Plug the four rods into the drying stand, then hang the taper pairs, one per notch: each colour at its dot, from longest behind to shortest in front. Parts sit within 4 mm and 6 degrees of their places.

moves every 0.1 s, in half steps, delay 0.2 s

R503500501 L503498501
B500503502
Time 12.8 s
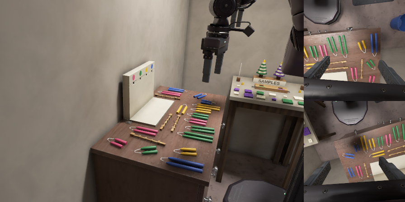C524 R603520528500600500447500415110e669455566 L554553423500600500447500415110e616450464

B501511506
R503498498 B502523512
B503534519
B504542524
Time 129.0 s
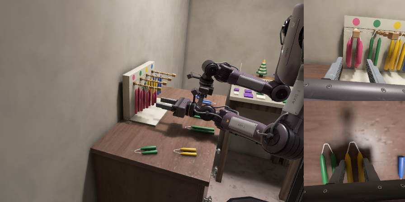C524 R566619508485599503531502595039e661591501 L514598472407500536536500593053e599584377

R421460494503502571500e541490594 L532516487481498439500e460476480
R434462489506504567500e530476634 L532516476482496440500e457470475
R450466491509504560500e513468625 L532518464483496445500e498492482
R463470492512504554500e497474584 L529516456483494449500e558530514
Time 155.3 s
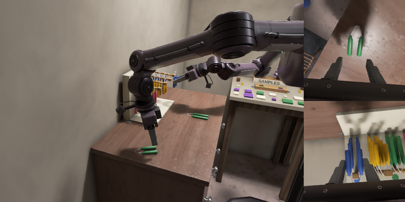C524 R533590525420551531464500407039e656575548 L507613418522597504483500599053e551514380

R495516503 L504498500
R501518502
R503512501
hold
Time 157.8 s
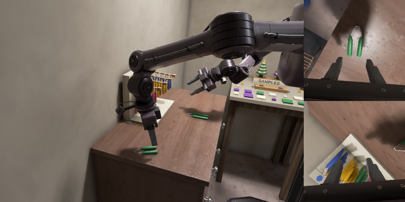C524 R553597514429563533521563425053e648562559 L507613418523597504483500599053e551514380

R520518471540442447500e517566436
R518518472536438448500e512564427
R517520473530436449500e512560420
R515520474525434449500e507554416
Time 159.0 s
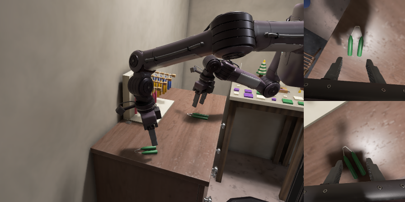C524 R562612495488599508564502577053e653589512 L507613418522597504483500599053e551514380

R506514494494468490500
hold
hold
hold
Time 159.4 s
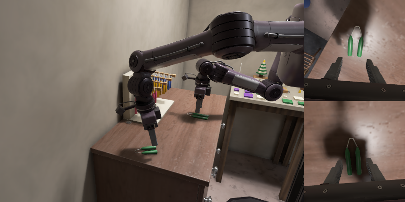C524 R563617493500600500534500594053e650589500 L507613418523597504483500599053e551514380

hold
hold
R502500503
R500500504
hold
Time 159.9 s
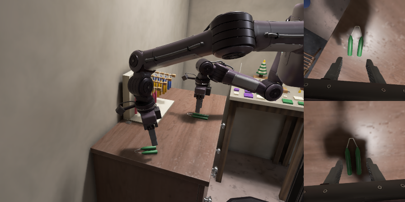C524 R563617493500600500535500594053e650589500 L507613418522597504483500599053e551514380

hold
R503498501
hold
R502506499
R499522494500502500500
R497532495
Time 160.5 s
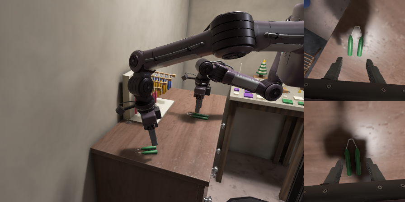C524 R563617493499600500535500594053e650589500 L507613418522597504483500599053e551514380

R499532498
R503526501
R503518501
R503510501
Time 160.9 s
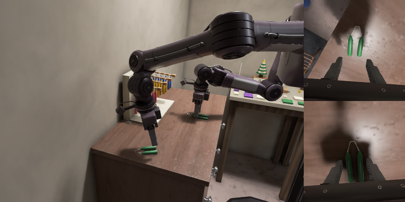C524 R562624492500600500536500593053e650590500 L507613418523597504483500599053e551514380

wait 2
R503498501500500500460
R503498501500500500460
R503498501500500500460
hold
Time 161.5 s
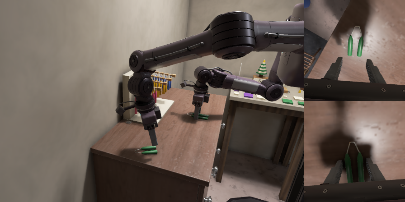C524 R562626492500600500536500593053e651590500 L507613418522597504483500599053e551514380

hold
R501500502500500500460
R501500502500500500490
R503498501500500500490
R503498501501500502490
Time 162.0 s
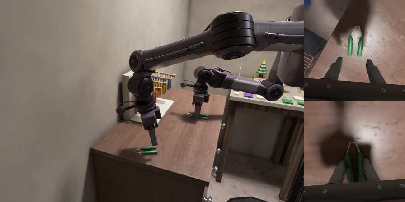C524 R562626492500600500536500593039e651590500 L507613418522597504483500599053e551514380

hold
R503500501
hold
hold
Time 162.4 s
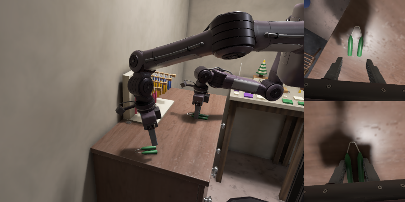C524 R562625492499600501536500593039e651590500 L507613418522597504483500599053e551514380

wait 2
R501478502500500504500
R497454502506500510500
R487440501521500527500
R476436498535500542500
R468436494539500551500e464468641
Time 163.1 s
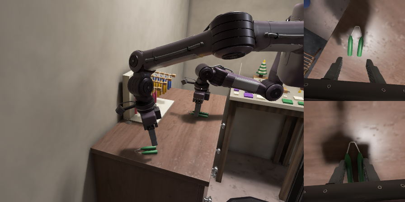C524 R562622492497600501536500593039e651590502 L507613418523597504483500599053e551514380

R462440491538500554500
R459448490533498555500
R456452489526496554500
R455458488521496553500
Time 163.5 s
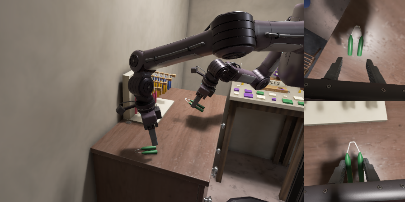C524 R555607491461587530539486591039e644582530 L507613418522597504483500599053e551514380

R454462490517496551500
R453464491515494552500
R450468491513492553500
R446470496511490557500
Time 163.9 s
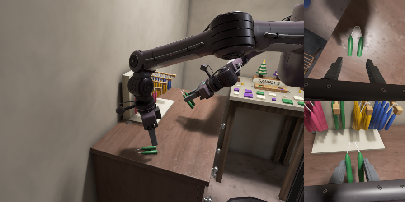C524 R544598488430558542542486590039e620557547 L507613418523597504483500599053e551514380

R441472499509488558500
R440476506508490551500
R450482510507492542500
R472490508505496523500
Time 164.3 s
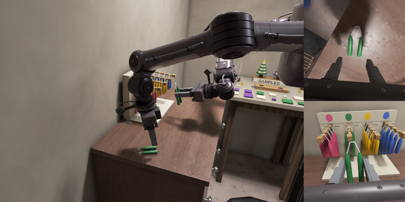C524 R532592487410519539539496592039e598527536 L507613418523597504483500599053e551514380

R493494504
R505498504498500501500
hold
hold
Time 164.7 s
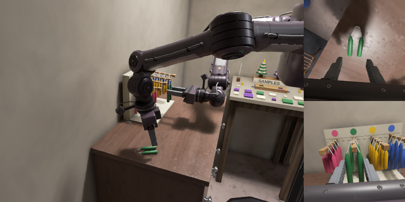C524 R524589488407500536536500593039e593521525 L507613418523597504483500599053e551514380

R502498499
hold
hold
R504498500
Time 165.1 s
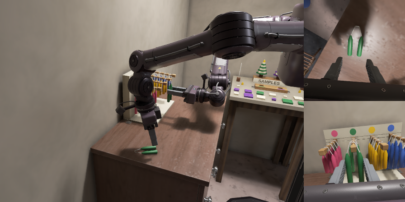C524 R524589488407500536536500593039e593520524 L507613418522597504483500599053e551514380

hold
hold
hold
R488498507 L497526499
R472498515 L493550500
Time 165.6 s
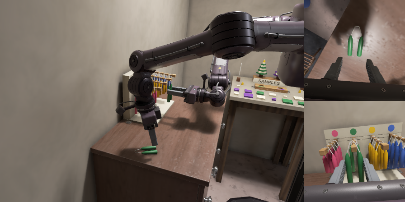C524 R524589488407500536536500593039e593521524 L507613418522597504483500599053e551514380

R459496521501500502500 L497550502
R451496523 L499534503
R448494522 L504520500
R453496519 L504512500
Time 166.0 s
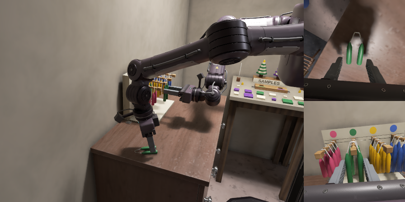C524 R518589490407499536536500593039e593521525 L506621418523597504483500599053e550519384

R468502513501500502500
R484510508
R493516504
R499518503
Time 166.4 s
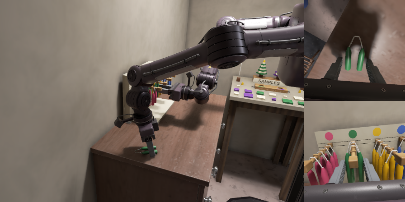C524 R508589494407498536536500593039e593522524 L506625418523597504483500599053e550521385

R503512501
hold
hold
L504498500500500500460
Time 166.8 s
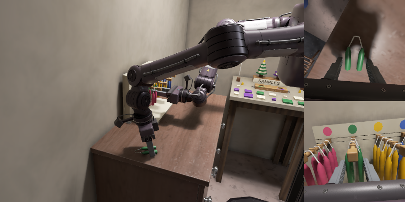C524 R506593495407498536536500593039e593524522 L505625418522597504483500599053e550521385

R503498501 L504498500500500500460
L505498501500500500460
hold
L504498500498500501460
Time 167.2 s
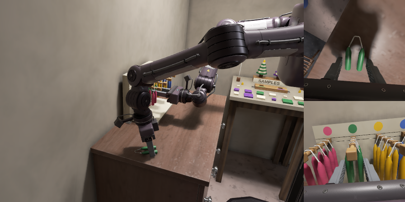C524 R507593495407498536536500593039e593524522 L506625418523597504483499599053e550521385

L504498500498500501490
L504498500500500500490
L503498501500500500490
hold
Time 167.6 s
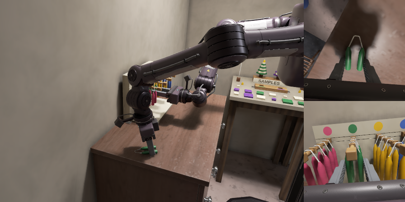C524 R507593495407498536536500593039e593524522 L506625418522597504483500599040e550521385

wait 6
R504498502
hold
hold
hold
R504498502500500500514
hold
hold
hold
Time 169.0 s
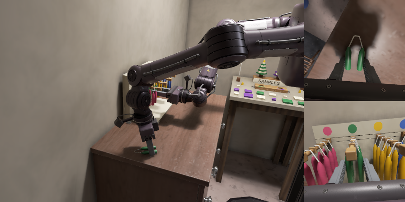C524 R507593495407498536536500593039e593524522 L506625418522597504483500599040e550521385

hold
hold
hold
hold
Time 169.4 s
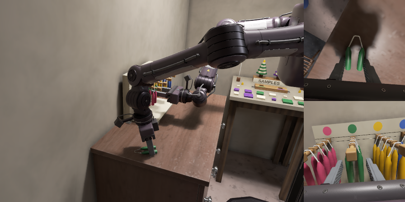C524 R507593495407498536536500593053e593524522 L506625418522597504483500599040e550521385

R518498496 L505488504
R548498482 L505470509502504503500
R579496473 L510462524504508514500e504468472
R602496463 L519470547508512528500
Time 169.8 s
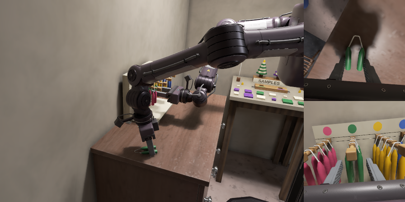C524 R508593494407498536536500593053e593524522 L506624418522597504483500599040e550521385

R597482485496500498500 L528478572510514543500
R574454530489502490500 L531476593513516553500
R549432569487502487517 L535470607514518557500
R533422585487500487500 L539466610512518558500
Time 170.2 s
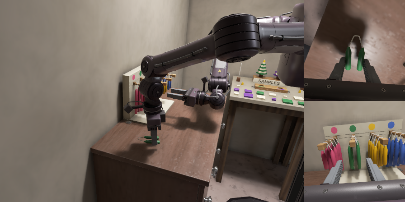C524 R527592488406500535535500594053e593521524 L509618428503600507492493599040e553515374

R523416587488500488500 L537466606510516559500e492498521
R519414585492502491500 L535462603510516559500e486500542
R519420573496502493500 L535458600509514560500e479506565
R517430555 L536456597507514561500
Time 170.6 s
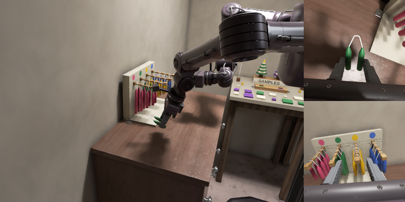C524 R535575505407513535536506593061e605504546 L516612451462591519511485598040e553514372

R513452537501500497500 L531452596506512564500
R505478516 L527448594507510569500
L519450585506510567500
L505458562504506561500
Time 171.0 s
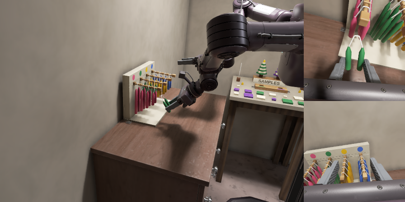C524 R538561517408517535537506593070e623497562 L523602473428564529528488595040e549516389

L498470539503502543500
L500484516501502521500
hold
L500496496
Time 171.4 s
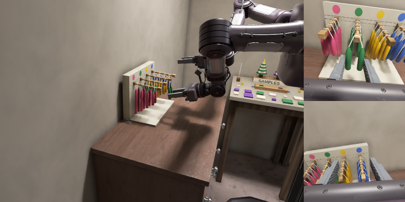C524 R538561518408518536537506593070e623497562 L525594488410528534535499594040e550520409

hold
R502498499
hold
R501498497 L501500497
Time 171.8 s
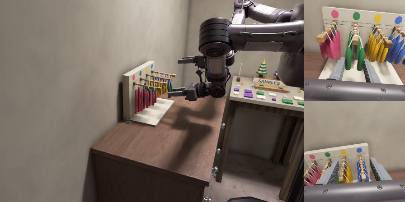C524 R538561518408517536537506593070e623497562 L525593488410526535536500593040e550519411

L501500497
hold
hold
L488496503
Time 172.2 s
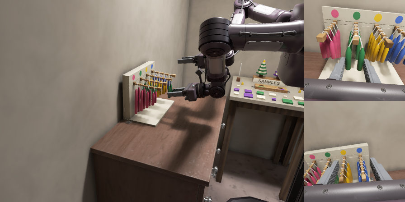C524 R538561518408517536537506593070e623497562 L525593488410526535536500593040e550519411

L472492508
L460492515501500506500
L454496517502500508500
L466502514501500506500
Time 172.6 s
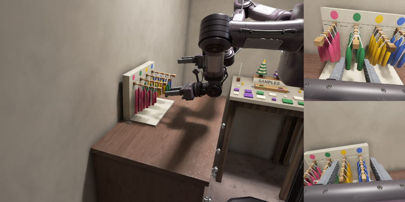C524 R538561518408517536537506593070e623497562 L521592489410525535536500593040e550517412

L483510506
L493518500
L498518497
L502510499
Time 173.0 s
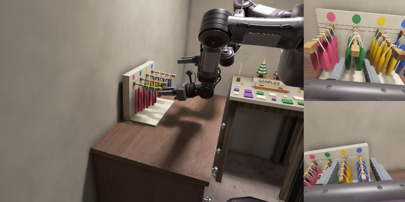C524 R538561518408517536537506593070e623497562 L514594492409521535536501593040e552514419

hold
hold
hold
hold
hold
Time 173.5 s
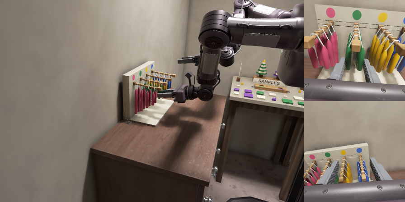C524 R538561518408517536537506593070e623497562 L514596492409521535536501593040e552515420

L502498496
hold
hold
hold
L501498497500500500513
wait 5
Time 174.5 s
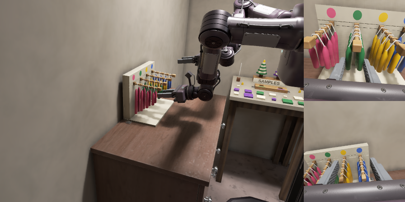C524 R538561518408517536537506593070e623497562 L513596492409521535536501593046e552515420

L516500492
L541500482501500497500
L559508466497500488517
L567522449492500475500
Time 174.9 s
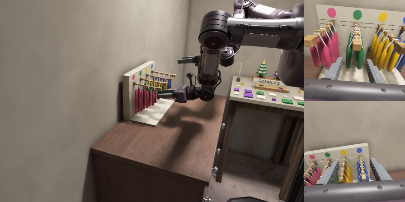C524 R538561518408517536537506593070e623497562 L516596491409522535536501593053e552515420

L563532443490500469500
L550532448491500470500
L533522466492500479500
L517510485
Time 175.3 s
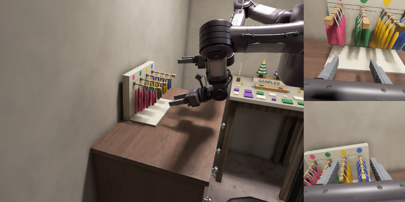C524 R538560518408517536537506593070e623497562 L529602481415540533536499593070e549520406

hold
hold
hold
hold
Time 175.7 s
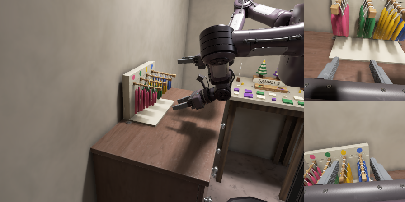C524 R538561518408517536537506593070e623497562 L532604478418547532536500593070e549523400

hold
hold
hold
hold
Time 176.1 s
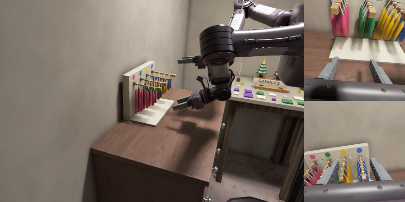C524 R538561518408517536537506593070e623497562 L532604478418547532536500593070e549523400

hold
hold
hold
hold
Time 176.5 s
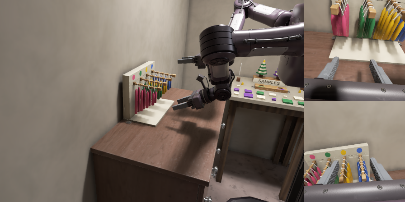C524 R538561518408517536537506593070e623497562 L532604478418547532536500593070e549523400

done
